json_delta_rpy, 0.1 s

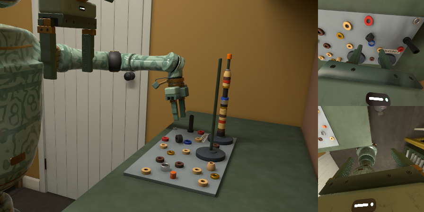R 462 -191 360, 0 0 -100, 0 -100 0, 110. L 547 443 120, 20 -5 -98, 25 97 0, 49. Base. Camera 764 -660 428, -26 94 -24, 96 28 6

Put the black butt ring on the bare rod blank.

{"left": {"position": {"x": -0.9, "y": -1.2, "z": -3.5}, "rotation": {"roll": -0.3, "pitch": -2.1, "yaw": 5.7}}}
